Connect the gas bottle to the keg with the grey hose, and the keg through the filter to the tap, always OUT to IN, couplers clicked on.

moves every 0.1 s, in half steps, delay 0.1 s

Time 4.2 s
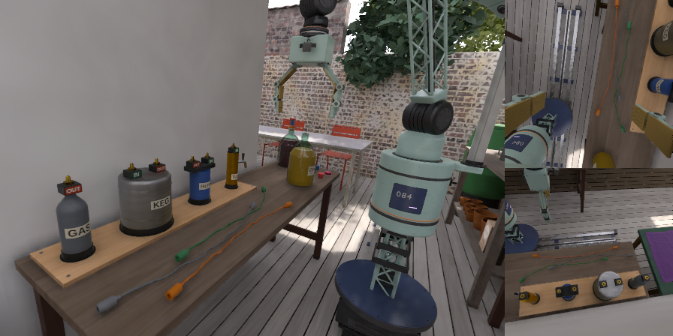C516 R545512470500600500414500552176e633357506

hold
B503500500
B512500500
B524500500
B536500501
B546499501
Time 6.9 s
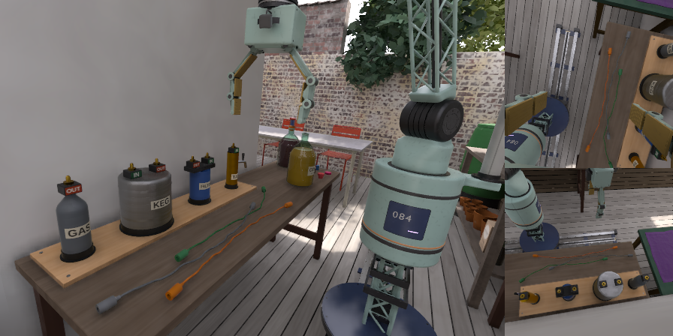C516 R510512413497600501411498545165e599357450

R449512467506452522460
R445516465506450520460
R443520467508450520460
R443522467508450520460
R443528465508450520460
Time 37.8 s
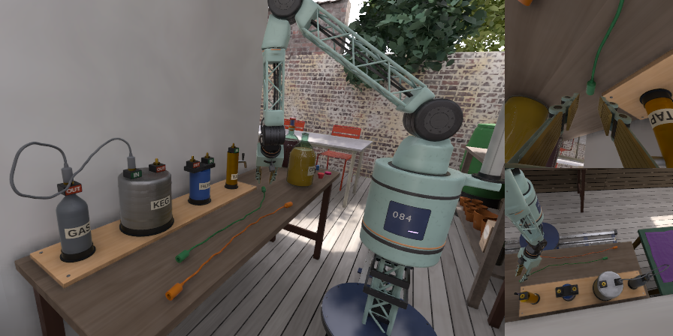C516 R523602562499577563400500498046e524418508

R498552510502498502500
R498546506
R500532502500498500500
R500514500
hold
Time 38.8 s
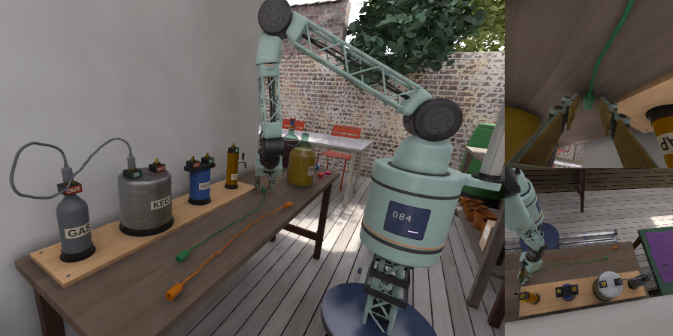C516 R523613564498577564400500497039e518430512

R500500500500500500467
hold
hold
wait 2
R500476500500502504500
R498452498498506506500
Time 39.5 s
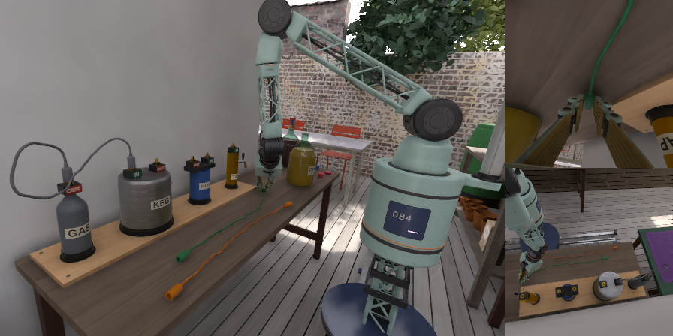C516 R523613564498577564400500497022e518431512

R496434492492522510500
R490432488486538516500
R486432482482544520500
R482436478480544522500
R476440476478542524500
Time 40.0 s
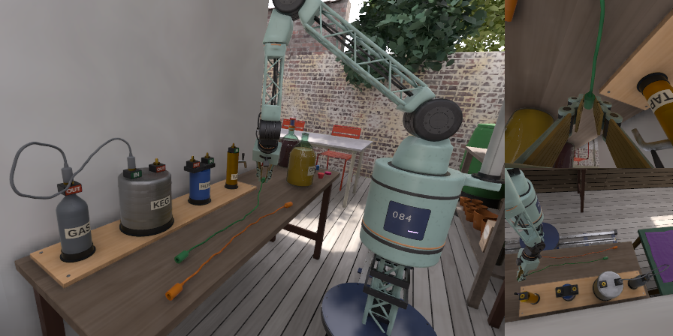C516 R521598561502582558403488520022e530411510

R474442472476540524500
R471442470474540526500
R469444469474538528500
R467448467475538530500
R465448467473536530500
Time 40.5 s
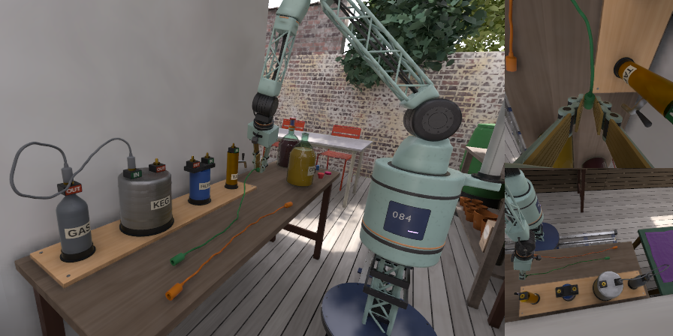C516 R514582554500592540422475557022e547392509

R461450465473534530500
R457452461473534532500
R455454459473534532500
R453454459473534532500
R451458459475534534500
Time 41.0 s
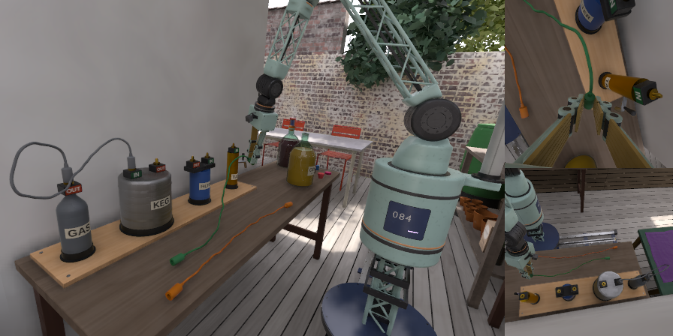C516 R504569544484596521452474584022e562379509

R451462457475532534500
R447462455477532534500
R443466451477534536500
R437468453481536536500
R435470455483536538500
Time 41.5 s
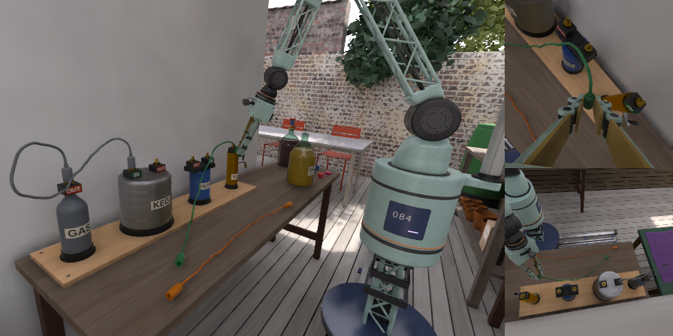C516 R490557532462592510487484598022e570373506

R433472461485536536500
R433480465489534534500
R434486471495536532500
R434490479499538530500
R438498489502538528500
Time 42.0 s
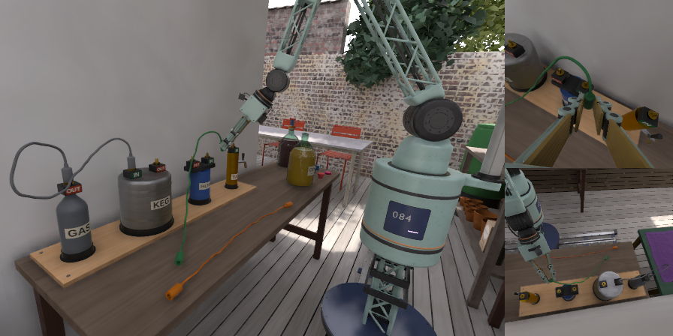C516 R473551522440578517523497597022e565375498

R444508497508536526500
R454512503510532522500
R464514509508522514500
R476512508504512508500
R488508504
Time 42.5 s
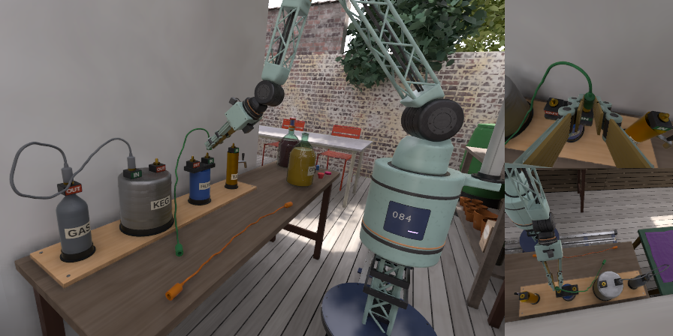C516 R459552522434565539551500586022e550385486

hold
R502500500500500500500
hold
hold
R500506496
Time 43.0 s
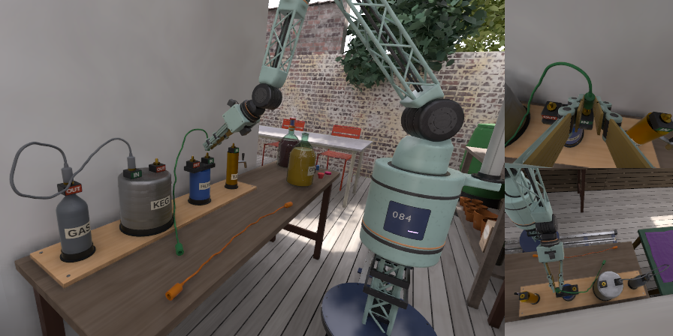C516 R458553522434564540552500585022e548386485

R500512494500500502500
R500516496
R500516498
R502518500
R500518500
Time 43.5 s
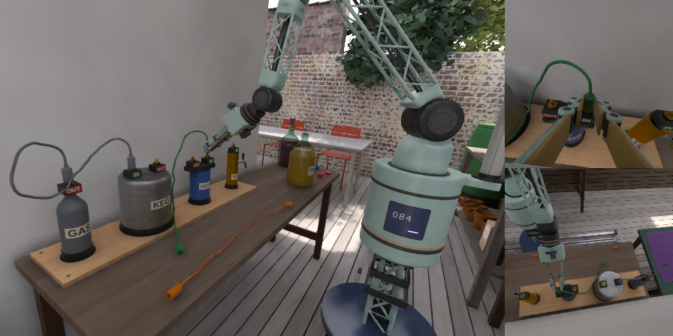C516 R458556522434563540552500585022e545389485

R500518500
R500520500
R500526500500500498500
R500528498
hold
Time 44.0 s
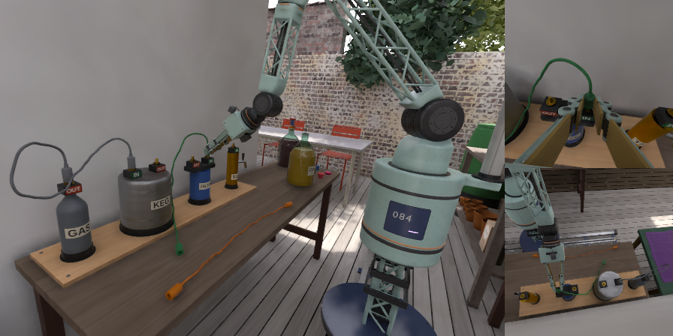C516 R458559522433562541552500585022e542392485

hold
R498518500
hold
hold
R498508498
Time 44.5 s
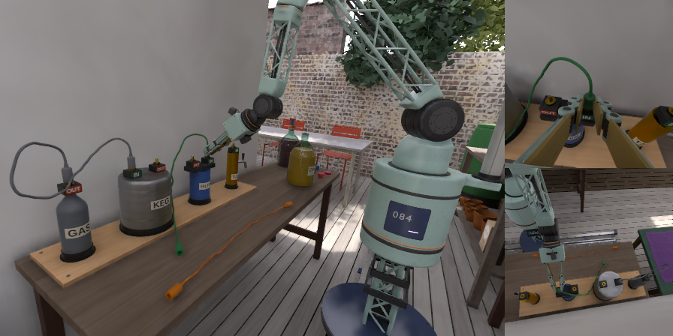C516 R458560522433561541553500585022e541393485

R498500498
R498496498
R500496498
R500496498
hold
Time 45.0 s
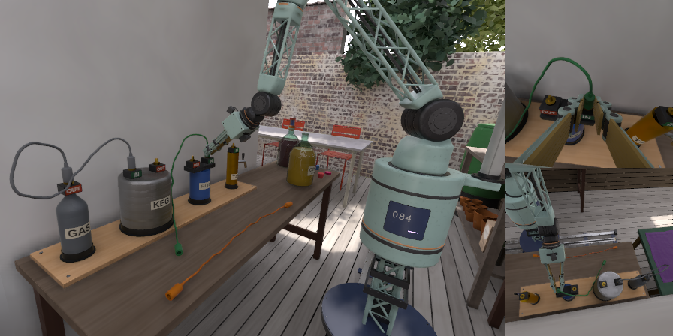C516 R458560522435564541553500585022e543391485

hold
R500496498500500502523
R500498498
hold
R500500500
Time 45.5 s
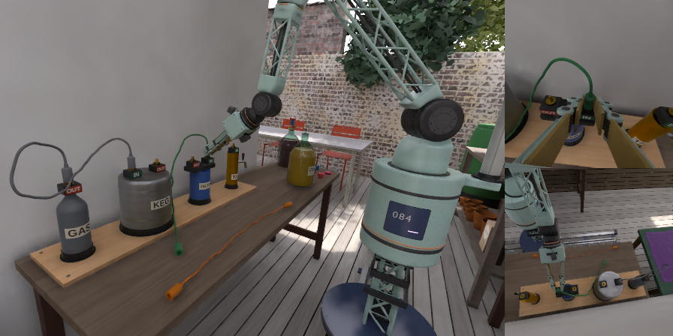C516 R458559522434563541552500585031e542392485

hold
hold
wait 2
R518496486500498498500
R537490469496496496500
R551486439482500492500
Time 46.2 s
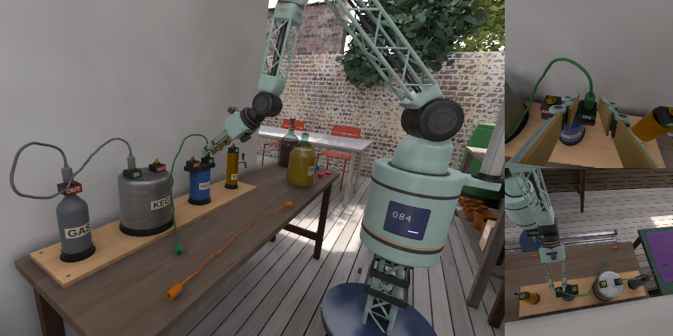C516 R459559521434563540552500585045e543391484

R553490417466506491500
R544496395456510487500
R528504385454510485500
R508512378456508483500
R496518376460508481500
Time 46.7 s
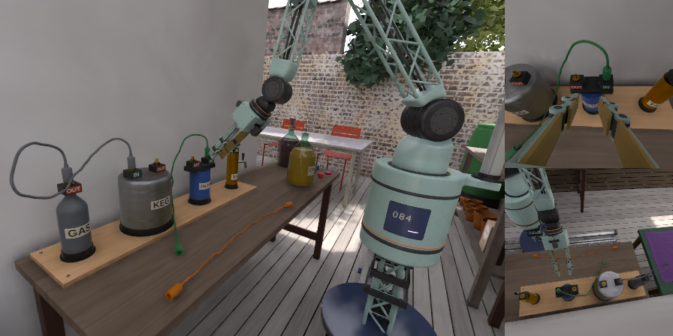C516 R471558498441577524557519580045e556380477

R486524378462506479500
R478528382466506479500
R474528396472506480500
R472524406476504484500
R470524412478504484500
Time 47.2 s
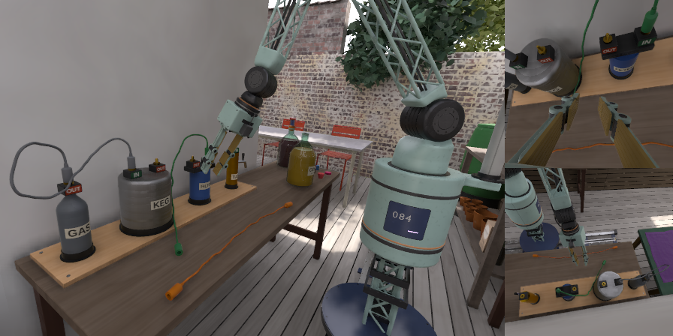C516 R468565469456590505568529567045e554381468

R467524415480506482500
R462522413484506482500
R458530409486508480500
R456544403484512476500
R456562401483516470500
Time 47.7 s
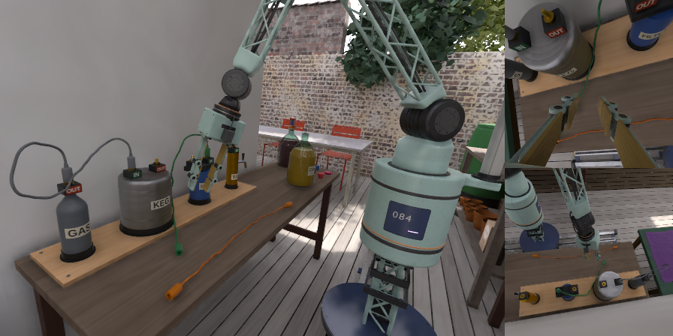C516 R461573448471596493577527557045e544391461

R458574407485518468500
R465580421487520468500
R475580442491520470500
R485568462494518476500
R492554480496510486500
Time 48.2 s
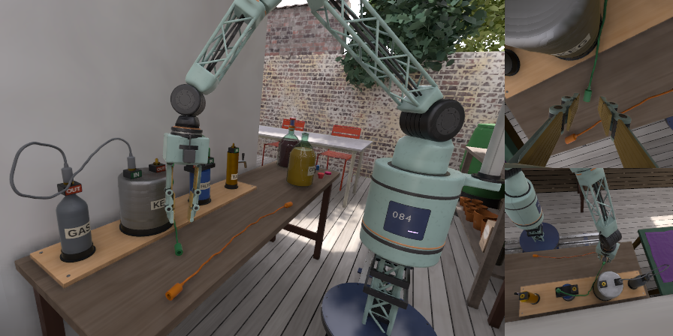C516 R452592427499599489591506541045e525415450

R496534492496504494500
hold
R500504500
hold
hold
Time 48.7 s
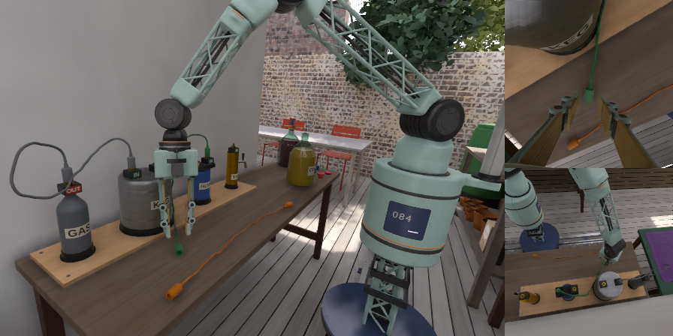C516 R451600424506599487593499536045e519424449

R500516498
R500536496
R500556496
R500558496502500502500
R500548498
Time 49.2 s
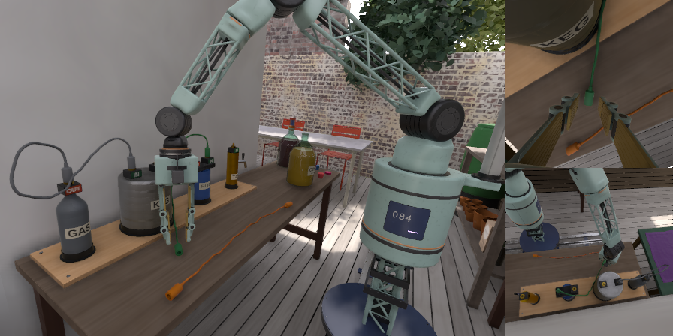C516 R451606423506599487593499536045e516429448

R500532498
R500514500
hold
hold
hold
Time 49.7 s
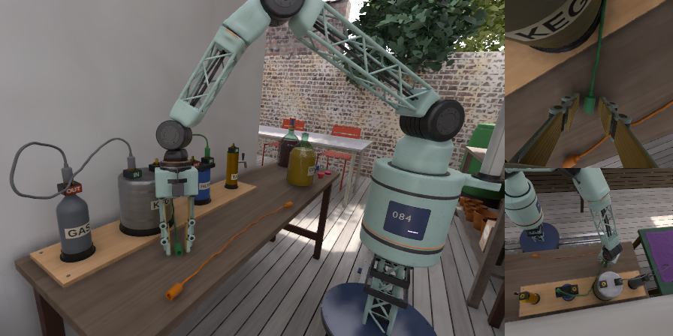C516 R451614423505599487593500536045e514434447

R500500500500500500460
R500500500500500500460
R500500500500500500460
hold
R500500500500500500465
hold
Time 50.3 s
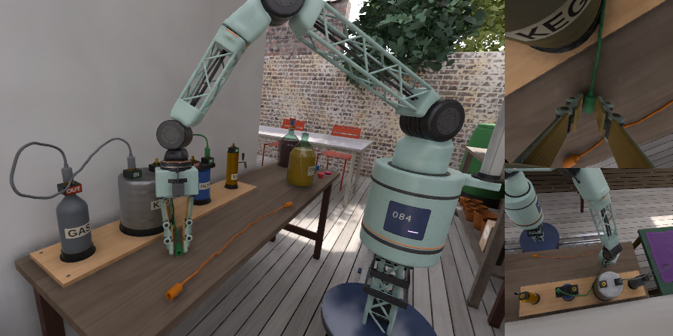C516 R451614423505599487593500536022e514434447

hold
hold
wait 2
R498476502498498502500
R498450502498498508500
R498418506498494522500
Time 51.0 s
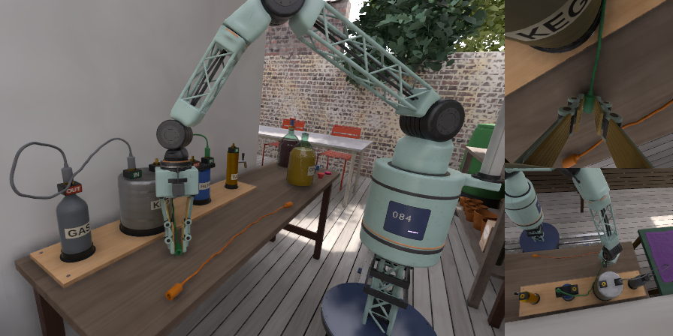C516 R450613423504599487593501537022e514433447

R496406510501490534500
R494394518503488542500
R490394524507486546500
R489398530515486546500
R485402536519488544500
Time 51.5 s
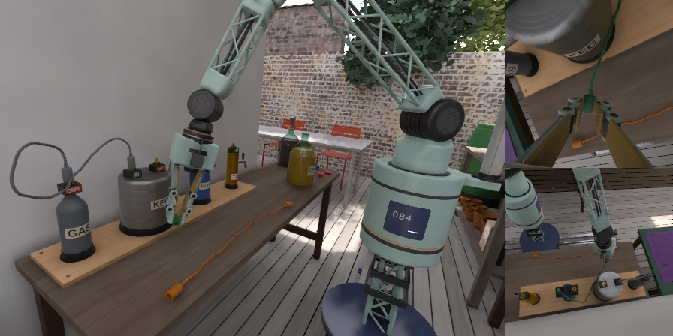C516 R449588427474596486584529545022e531406450

R483412538523490542500
R487426548527490542500
R481430548533492541500
R477434550537494539500
R473444550541496537500
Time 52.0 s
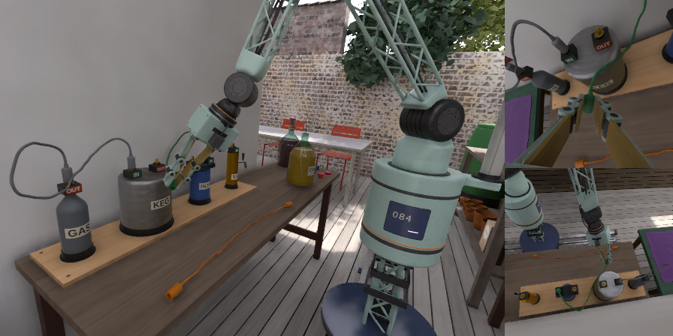C516 R444564437440580500563547561022e546391449

R471448549543498533500
R469458545545500531500
R465466545547502529500
R463476543549504529500
R463484539548506527500
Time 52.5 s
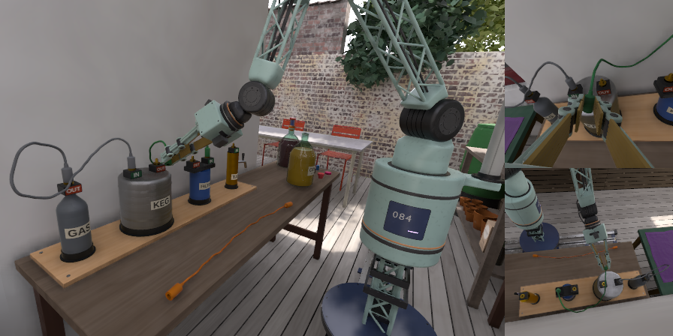C516 R437550451421557522548537579022e545393444

R463492537550508525500
R461498535550510523500
R462504527546510521500
R466512521542510519500
R470516517530508515500
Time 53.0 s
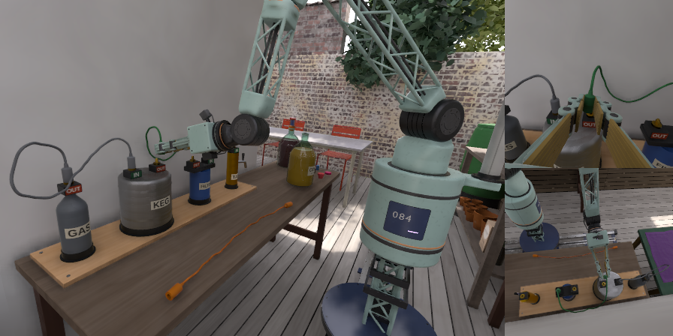C516 R428547462415527545549509587022e531411434

R470518515518506512500
R480514508508504506500
hold
hold
hold
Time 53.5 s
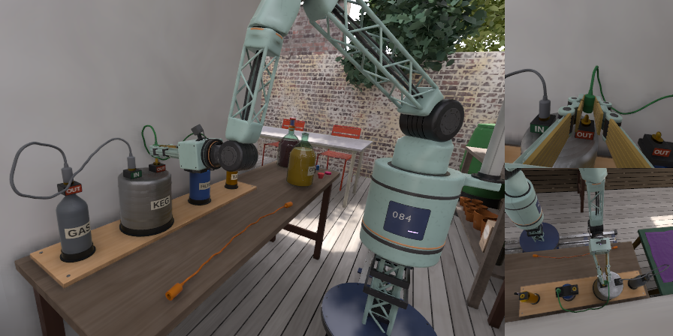C516 R423550465416512553553500585022e523426431

R498500500
hold
R498502500
R498508500
R500514500
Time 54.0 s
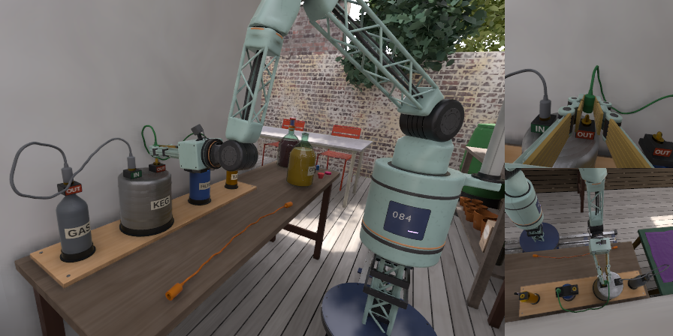C516 R422550465416513552553500585022e523425431

R500516500
R500518500
R500518500
R500520500
R498520500
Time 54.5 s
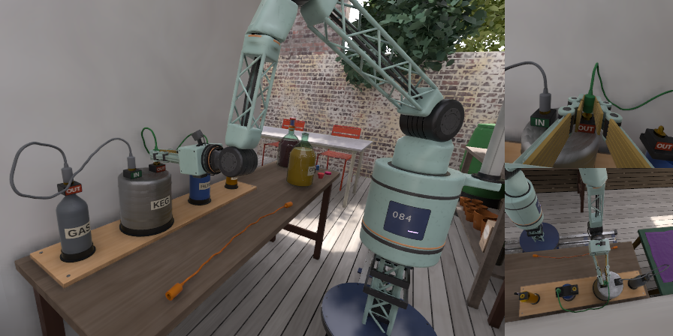C516 R423555465416512552553500585022e521429430

R498522500
R496524500500498500500
R496528500
hold
hold
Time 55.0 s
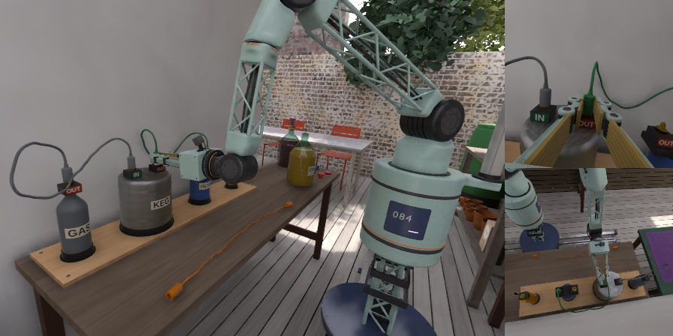C516 R423557465415510552552500585022e519433429

R496510500
R496500500
R496496500498500498500
R496494500
hold
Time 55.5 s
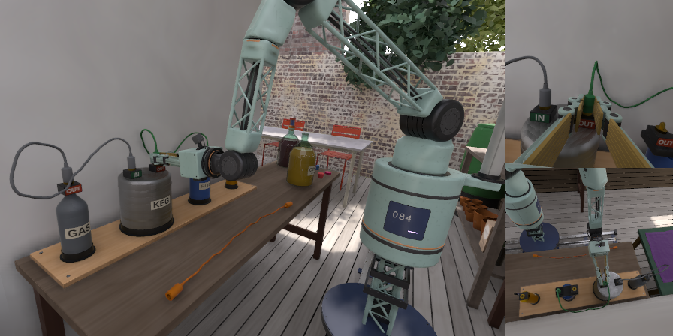C516 R423557465416513552553500585022e520431430

hold
R496496500500500502524
hold
hold
R500502500
hold
